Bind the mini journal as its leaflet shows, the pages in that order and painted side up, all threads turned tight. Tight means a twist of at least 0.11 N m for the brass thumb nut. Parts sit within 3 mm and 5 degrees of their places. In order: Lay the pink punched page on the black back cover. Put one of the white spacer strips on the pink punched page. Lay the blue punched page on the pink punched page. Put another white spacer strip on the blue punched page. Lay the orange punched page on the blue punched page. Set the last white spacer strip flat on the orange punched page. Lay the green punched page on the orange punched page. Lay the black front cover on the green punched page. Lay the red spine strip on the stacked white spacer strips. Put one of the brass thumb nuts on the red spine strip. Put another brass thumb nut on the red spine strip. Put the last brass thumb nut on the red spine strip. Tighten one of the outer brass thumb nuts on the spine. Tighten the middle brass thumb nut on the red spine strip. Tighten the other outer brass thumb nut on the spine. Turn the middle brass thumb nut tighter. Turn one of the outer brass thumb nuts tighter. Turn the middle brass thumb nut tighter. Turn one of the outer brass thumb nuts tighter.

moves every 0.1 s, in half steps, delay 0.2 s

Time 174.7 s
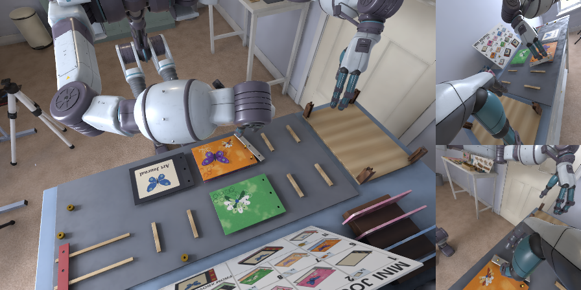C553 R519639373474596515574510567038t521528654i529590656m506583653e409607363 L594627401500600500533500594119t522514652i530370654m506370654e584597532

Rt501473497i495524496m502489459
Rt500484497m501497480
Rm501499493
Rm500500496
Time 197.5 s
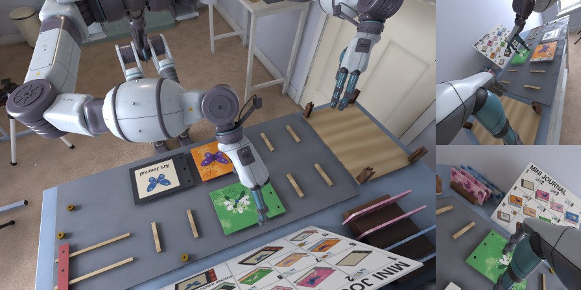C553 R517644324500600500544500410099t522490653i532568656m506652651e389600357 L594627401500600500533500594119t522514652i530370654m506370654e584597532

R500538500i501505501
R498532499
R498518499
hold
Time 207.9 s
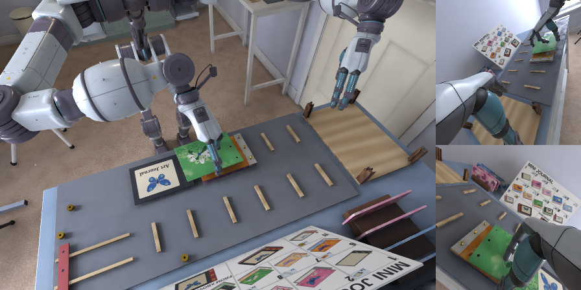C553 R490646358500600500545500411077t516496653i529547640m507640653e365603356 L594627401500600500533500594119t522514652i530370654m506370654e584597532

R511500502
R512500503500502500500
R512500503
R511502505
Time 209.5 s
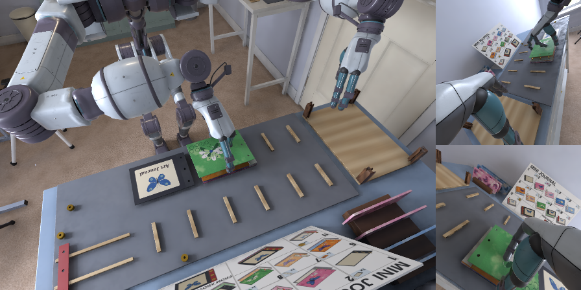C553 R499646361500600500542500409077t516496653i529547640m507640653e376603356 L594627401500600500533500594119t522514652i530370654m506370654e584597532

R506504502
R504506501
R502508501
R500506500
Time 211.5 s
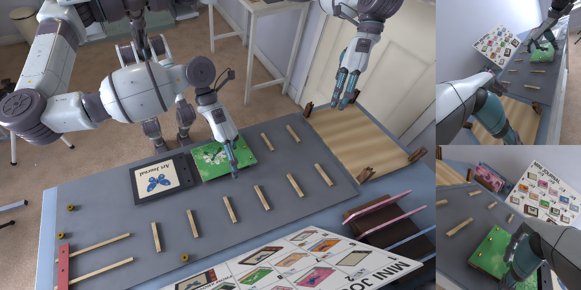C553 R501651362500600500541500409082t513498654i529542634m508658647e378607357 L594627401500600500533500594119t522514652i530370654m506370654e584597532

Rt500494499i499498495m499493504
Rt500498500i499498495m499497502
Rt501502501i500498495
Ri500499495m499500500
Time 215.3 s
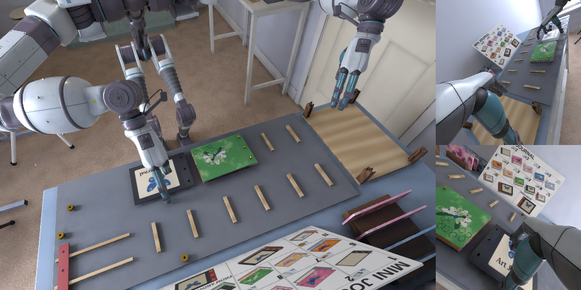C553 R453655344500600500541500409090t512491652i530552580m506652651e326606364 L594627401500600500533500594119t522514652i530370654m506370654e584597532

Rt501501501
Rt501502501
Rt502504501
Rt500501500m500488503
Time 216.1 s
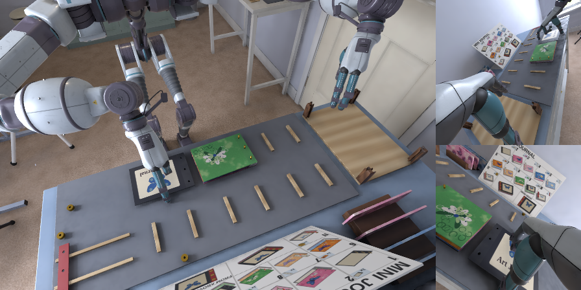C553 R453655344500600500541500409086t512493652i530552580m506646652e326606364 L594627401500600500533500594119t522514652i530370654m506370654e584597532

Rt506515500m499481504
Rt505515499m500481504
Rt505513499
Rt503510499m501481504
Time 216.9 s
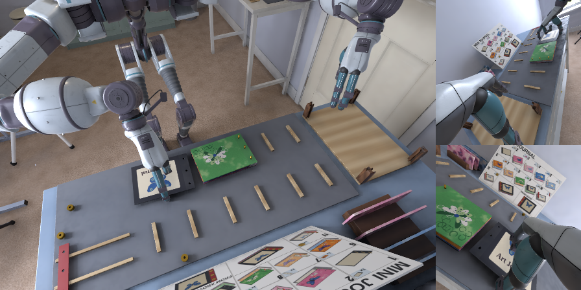C553 R453655344500600500542500409077t521500652i530552580m505643652e326606364 L594626401500600500533500594119t522514652i530370654m506370654e584597532

R501504503
R501492503
R501474503e499482497
R506448502e504470493
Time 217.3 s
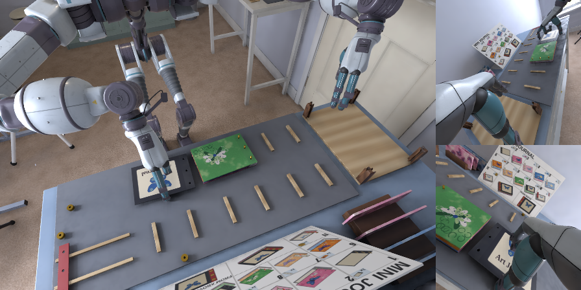C553 R453655343500600500541500409079t519497654i530552580m507642653e326606364 L594627401500600500533500594119t522514652i530370654m506370654e584597532

R516434506m496498500
R550450519m494497500
R583476531m494496501e586492471
R602496539500498500500t499509501m497490503e608498471
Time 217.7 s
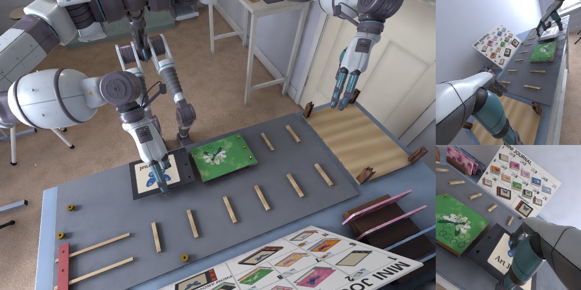C553 R455646344500600500541500409080t519496654i530552580m507641653e328601363 L594626401500600500533500594119t522514652i530370654m506370654e584597532

R604498538t499507500m502484504e609502477
R602500539t499506500m507481504e610504482
R599498539500498500500e609502488
R589502535e598504493
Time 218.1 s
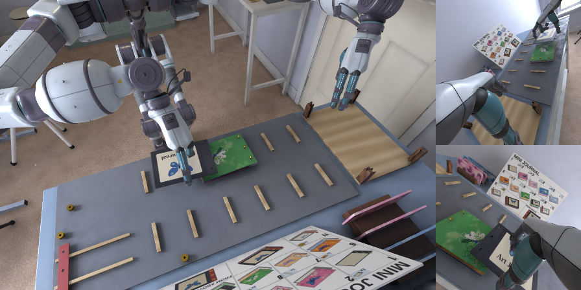C553 R474643351500600500542500409078t518498654i530552580m501643652e348601357 L594627401500600500533500594119t522514652i530370654m506370654e584597532

R575504528e579504497
R546512518
R522514510498500499500
hold
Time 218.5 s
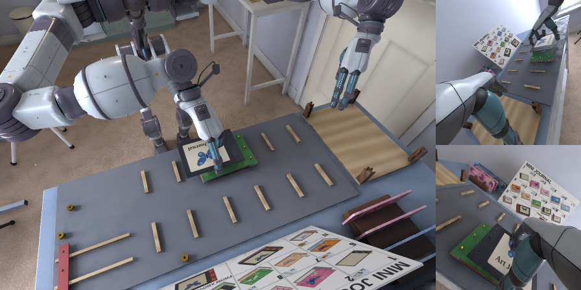C553 R492644359499600501543501410081t518494653i530552580m507639653e369602356 L594627401500600500533500594119t522514652i530370654m506370654e584597532

R502504501
hold
hold
hold
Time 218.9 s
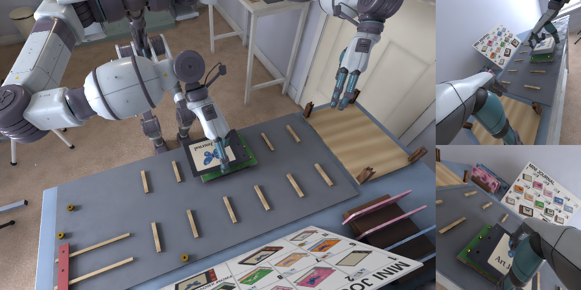C553 R495645360500600500543500410081t518494653i530552580m507639653e372603356 L594626401500600500533500594119t522514652i530370654m506370654e584597532

hold
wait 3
R502500501
R506502502500498500500
R509502501
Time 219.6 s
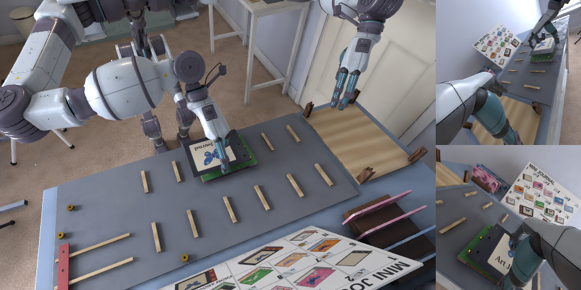C553 R495646360500600500543500410081t518494653i530552580m507639653e372603356 L594627401500600500533500594119t522514652i530370654m506370654e584597532

R511502502500498500500
R511502502
R509504504500498500500
R509504504
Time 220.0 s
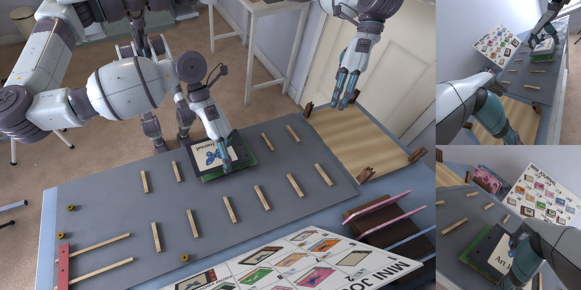C553 R497646360500600500544500410081t518494653i530552580m507639653e373603356 L594627401500600500533500594119t522514652i530370654m506370654e584597532

R511502502
R511502502500498500500
R508504503
R506506502
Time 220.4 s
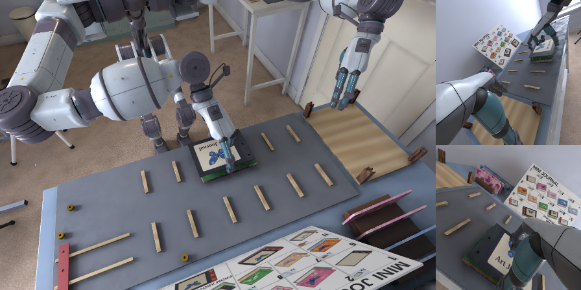C553 R499647361500600500545500411081t518494653i530552580m507639653e375604356 L594627401500600500533500594119t522514652i530370654m506370654e584597532

R503506499
R500506500
R500506500
R500506500
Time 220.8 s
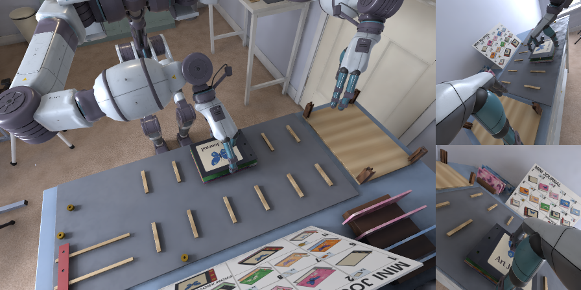C553 R501648361500600500545500411081t518494653i530552580m507639653e376604356 L594627401500600500533500594119t522514652i530370654m506370654e584597532

R500508500
R500508500
R500510500
R500510500
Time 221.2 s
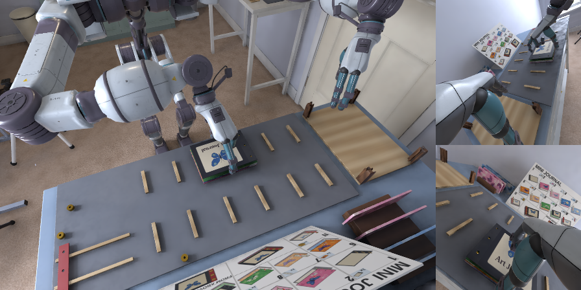C553 R501649361500600500545500411081t518494653i530552580m507639653e376605356 L594627401500600500533500594119t522514652i530370654m506370654e584597532

R500512500e500498500
R500508500
hold
Rt499510501m497500501
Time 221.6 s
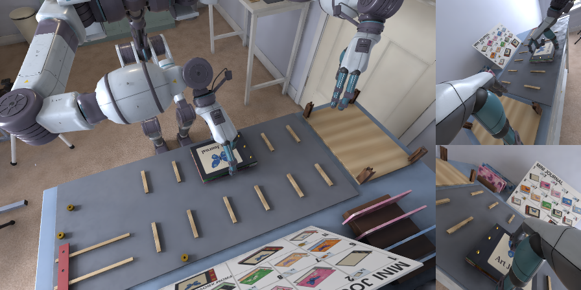C553 R501651361500600500545500411081t518494653i530552580m507639653e376606357 L594627401500600500533500594119t522514652i530370654m506370654e584597532

Rt499508501m496500501
Rt499507500m495499501
R500502500500500500500t500505500m497494502
Rm499491502
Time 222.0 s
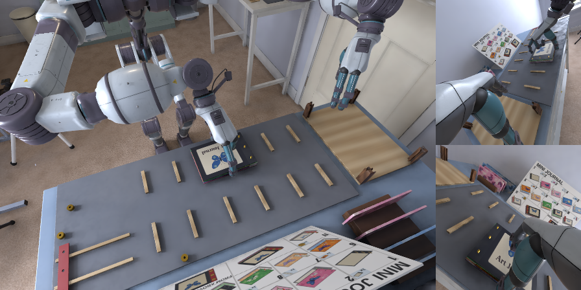C553 R501652361500600500546500411080t517496653i530552580m505642653e376606357 L594627401500600500533500594119t522514652i530370654m506370654e584597532

Rm502488502
hold
Rm503497501
R500504500m504496501
Rm504493501
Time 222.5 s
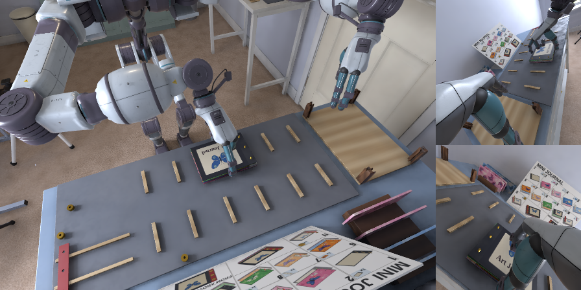C553 R501652361500600500546500411080t518496652i530552580m504641653e376606357 L594627401500600500533500594119t522514652i530370654m506370654e584597532

R500504500m503490502
Rm501487502
Rm499485503
R500500500
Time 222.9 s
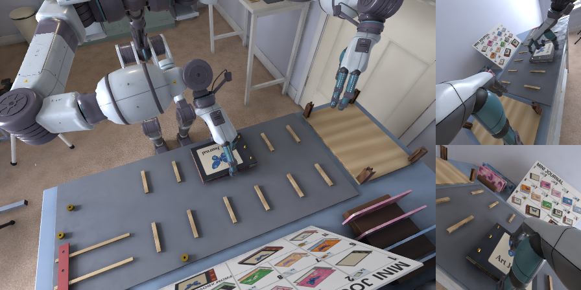C553 R500652361500600500545500411080t518496652i530552580m508641653e376606357 L594627401500600500533500594119t522514652i530370654m506370654e584597532

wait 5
Rt497497501m500512497
Rt498505503m500517494
Rt498505502m500519493
Rt498495498m500509496
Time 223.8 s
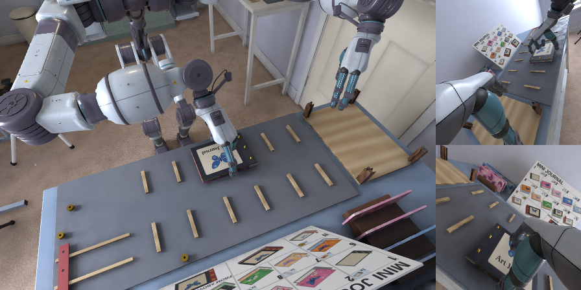C553 R500652361500600500546500411084t516493653i530552580m506644652e376606357 L594627401500600500533500594119t522514652i530370654m506370654e584597532

Rt497485495m500498502
Rt497478492m500493504
Rt500494498
Rt501506502
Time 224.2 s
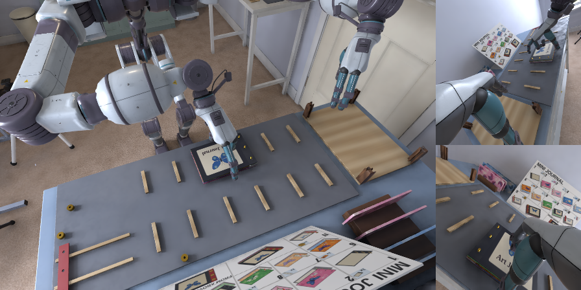C553 R500652361500600500546500411097t514486651i530552580m506656648e376606357 L594627401500600500533500594119t522514652i530370654m506370654e584597532

Rt502511504
Rt501508503
Rt501505502
hold
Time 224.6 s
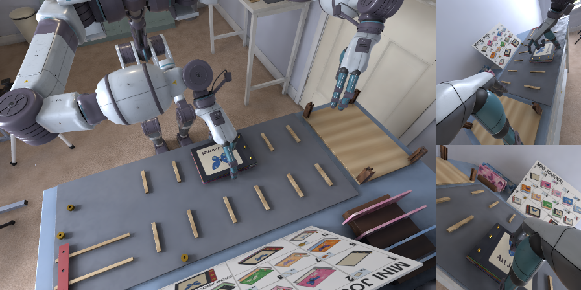C553 R500652361500600500546500411093t515488651i530552580m506652650e376606357 L594627401500600500533500594119t522514652i530370654m506370654e584597532

R500498500
R500482500
R498464499
R486448486
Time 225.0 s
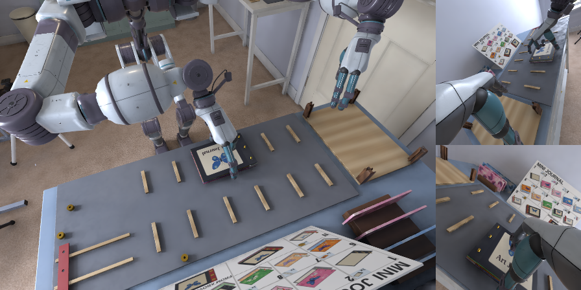C553 R500652361500600500546500411090t515491653i530552580m506652650e376606357 L594627401500600500533500594119t522514652i530370654m506370654e584597532

R467446471
R441464451e433476496
R422488436e413486500
R413498428e403494505
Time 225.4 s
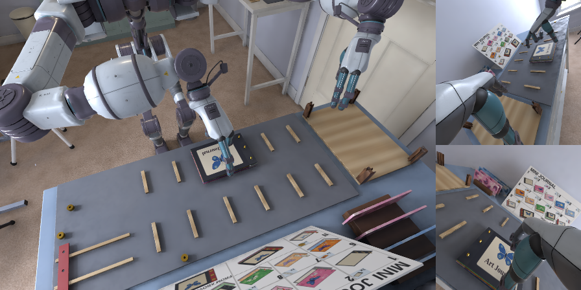C553 R496642357500600500546500411090t515491653i530552580m506652650e372602356 L594627401499600500533500594119t522514652i530370654m506370654e584597532

R414500426500502500500e403498508
R414500426e410498512
R415502429e412500516
R413500428e413496519
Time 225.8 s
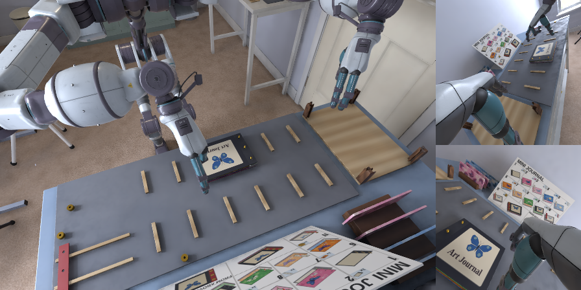C553 R478641342500600500545500411090t515491653i530552580m506652650e353600357 L594627401500600500533500594119t522514652i530370654m506370654e584597532

R413502428502502501500e419496521
R413500428e422494523
R416500427e427492523
R415500429
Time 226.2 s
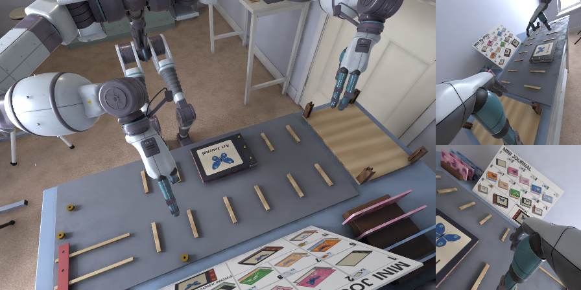C553 R460641327499600500544500410090t515491653i530552580m506652650e335599360 L594626401500600500533500594119t522514652i530370654m506370654e584597532

R415500429500502500500
R413500428
R414502426e447494525
R416500427498502499500e450490524
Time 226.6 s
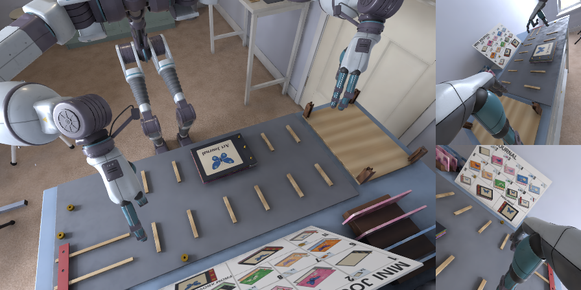C553 R442641312499600500544501410090t515491653i530552580m506652650e321599365 L594627401500600500533500594119t522514652i530370654m506370654e584597532

R415498429e456492523
R415500429e458496523
R413500428500502500500e465496520
R415502429e472496517
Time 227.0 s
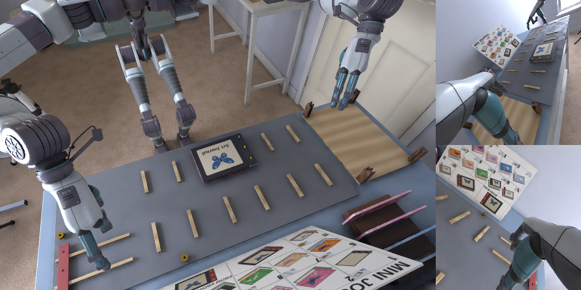C553 R424641297500600500543500410090t515491653i530552580m506652650e310597371 L594627401500600500533500594119t522514652i530370654m506370654e584597532

R420506432e475500517
R441526448e482506512
R465546470
R484548487
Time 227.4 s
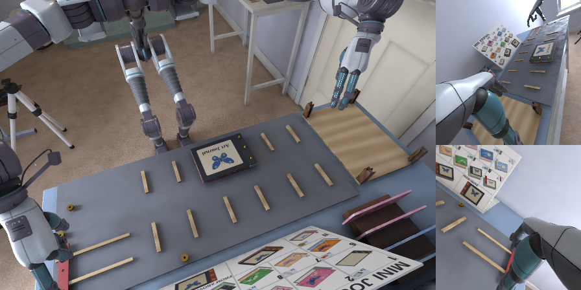C553 R407642282500600500542500409090t515491653i530552580m506652650e304597374 L594626401500600500533500594119t522514652i530370654m506370654e584596532

R495536497
R500518500
R502506501
hold
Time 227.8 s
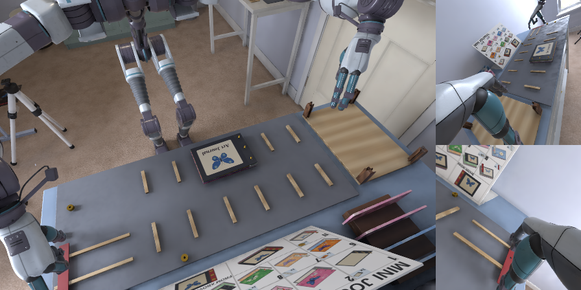C553 R404651280500600500542500409090t515491653i530552580m506652650e303600375 L594627401500600500533500594119t522514652i530370654m506370654e584597532

hold
R497508501
R496514502
R497516501
R498514499
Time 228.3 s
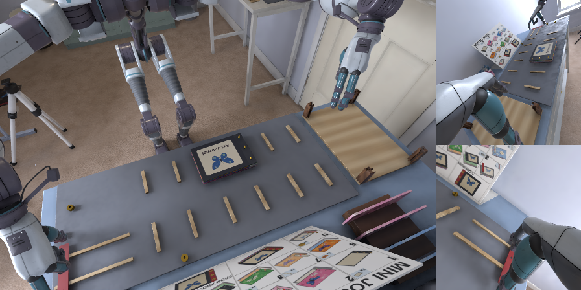C553 R404652280500600500542500409090t515491653i530552580m506652650e302600376 L594627401500600500533500594119t522514652i530370654m506370654e584597532

R498518499
R497522501t501502501
Rt501503501
R497520501t502505501
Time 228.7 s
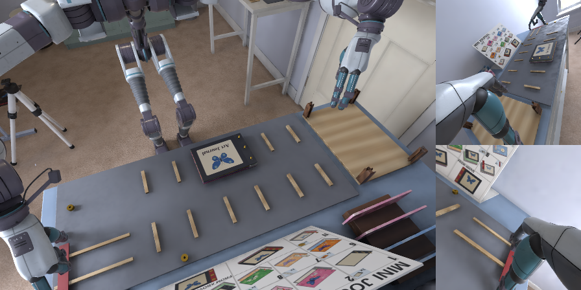C553 R404653280499600501542501409091t515490652i530552580m506652650e303601375 L594627402500600500533500594119t522514652i530370654m506370654e584597532

Rt503505501
Rt504506501
Rt504506502
Rt501499500
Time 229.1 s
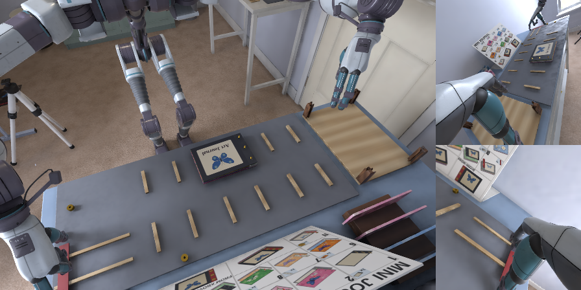C553 R404653280498600502542503409090t515491652i530552580m506652650e304601375 L594627402500600500533500594119t522514652i530370654m506370654e584597532

Rt499495499m499500500
R500498500t497492498
R500490500t498494498
R500488500
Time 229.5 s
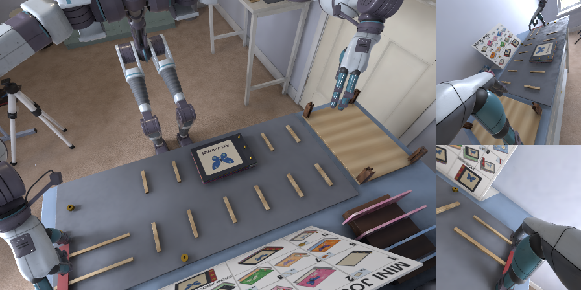C553 R403655280499600501542501409085t518496654i530552580m506651650e303601376 L594626401500600500533500594119t522514652i530370654m506370654e584597532

Rt499500500
Rt499501500
Rt499502501
hold
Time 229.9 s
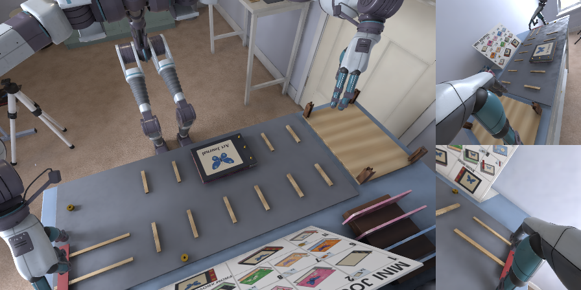C553 R403653280500600500542500409091t516489652i530552580m506651650e302601376 L594627401500600500533500594119t522514652i530370654m506370654e584597532

R497504498
R495508497
R497512498
R500512500
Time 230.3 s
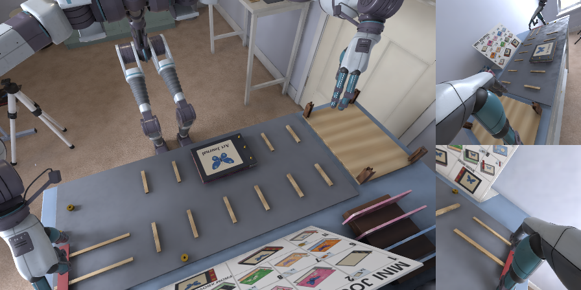C553 R403654280500600500542500409090t516491653i530552580m506651650e302601376 L594627401500600500533500594119t522514652i530370654m506370654e584597532

hold
R500504500
hold
hold
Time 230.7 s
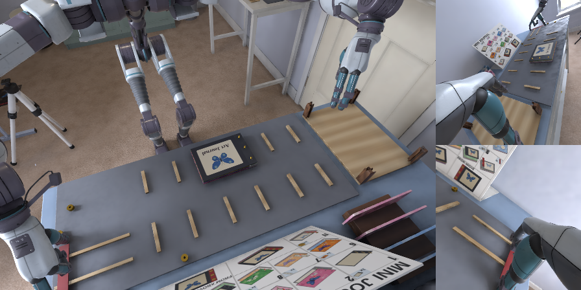C553 R403655279500600500542500409090t515491653i530552580m506651650e302602376 L594627401500600500533500594119t522514652i530370654m506370654e584597532

Rt501503500m500488503
Rt502502499
Rm500485504
Rt502502500m500481505
Rt502505500m500481504
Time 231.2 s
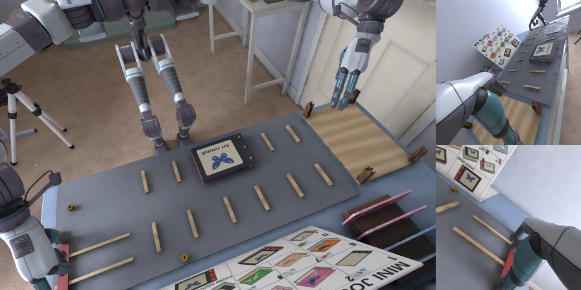C553 R403655279500600500542500409085t516493652i530552580m506645652e302602376 L594627401500600500533500594119t522514652i530370654m506370654e584597532

Rt502508501m500481504
Rt501510500m501482503
hold
hold
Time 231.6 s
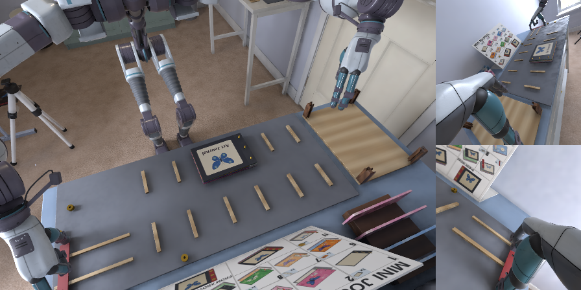C553 R403655279500600499542499409081t518494652i530552580m505639653e302602376 L594627401500600500533500594119t522514652i530370654m506370654e584597532

hold
hold
R500492500
R500474500
R505446503
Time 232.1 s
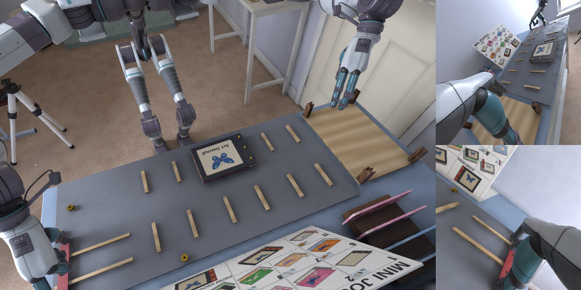C553 R403655279500600499543499409080t519496652i530552580m506640653e302602376 L594627402500600500533500594119t522514652i530370654m506370654e584597532

R514430512
R543442533e511480491
R572470555e523488484
R589494569e529498481
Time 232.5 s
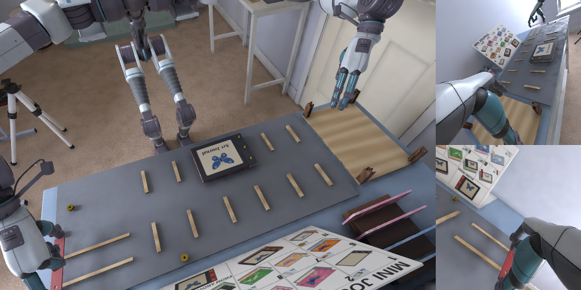C553 R405644281500600500542500409080t520496652i530552580m506640653e302599376 L594626401500600500533500594119t522514652i530370654m506370654e584597532

R591498570e536502478
R591500570e539504478
R591500570e545506475
R591500570e551506474
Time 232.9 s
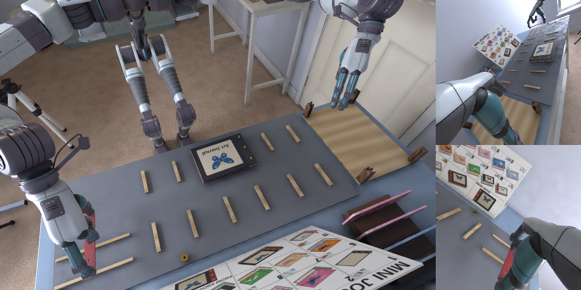C553 R423641295500600500542500409080t520496652i530552580m506640653e308598372 L594627401500600500533500594119t522514652i530370654m506370654e584597532

R591500570e554504473
R591500570e558504474
R589500569e563508474
R589500569e568502473
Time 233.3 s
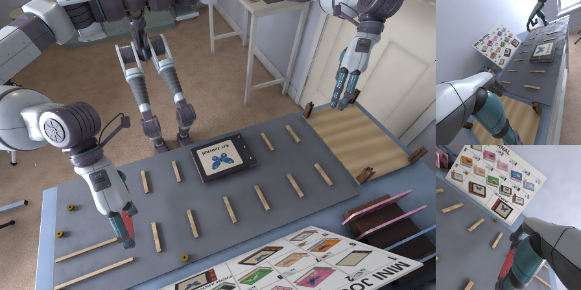C553 R442642310500600500542500409080t520496652i530552580m506640653e318599367 L594627401500600500533500594119t522514652i530370654m506370654e584597532

R589502571
R591500570
R591498570e587504478
R591500570e583502480
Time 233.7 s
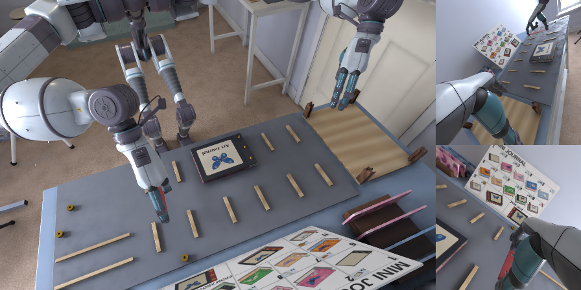C553 R461642325500600500542500409080t520495652i530552580m506640653e332600361 L594627401500600500533500594119t522514652i530370654m506370654e584597532

R589500571500498500500e588502484
R588500570e593504487
R589500569e598502490
R591502570e600502494
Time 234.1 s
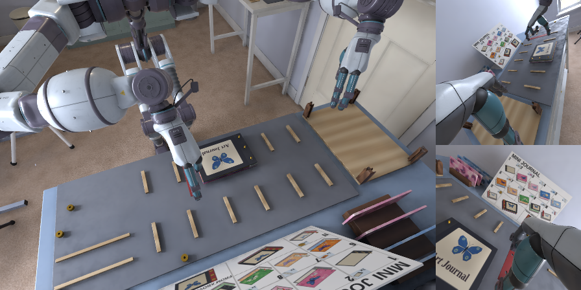C553 R479642339500600500543500410080t520496652i530552580m506640653e350601357 L594627401500600500533500594119t522514652i530370654m506370654e584597532

R591500570e602502498
R591498570e602500503
R587500568498500499500e597500507
R577506561e587504510
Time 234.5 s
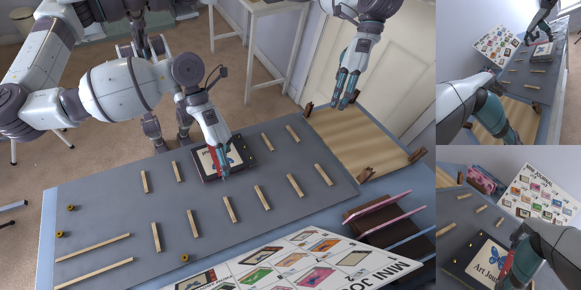C553 R498642354500600501543501410080t520496652i530552580m506640653e371601356 L594627401500600500533500594119t522514652i530370654m506370654e584597532

R562516548e572508512
R534526528
R511528509
R498520499
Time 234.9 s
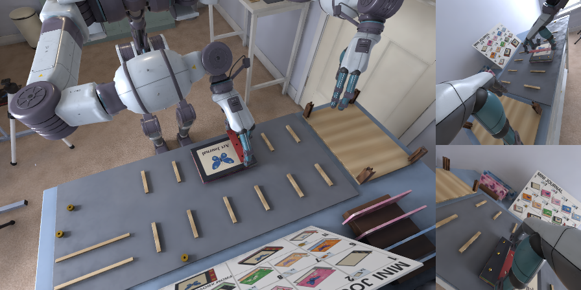C553 R513644366499600500543500410080t520495652i530552580m506640653e390602358 L594627401500600500533500594119t522514652i530370654m506370654e584597532

hold
R500500500
hold
hold
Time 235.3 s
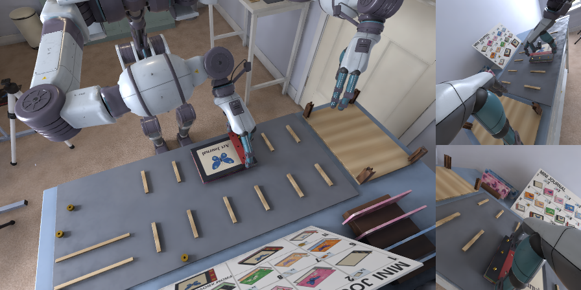C553 R513647366500600500543500410080t520496652i530552580m506640653e391604358 L594627401500600500533500594119t522514652i530370654m506370654e584597532

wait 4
R502500501
R508500503499498502500
R511500505
R511502505501498503500
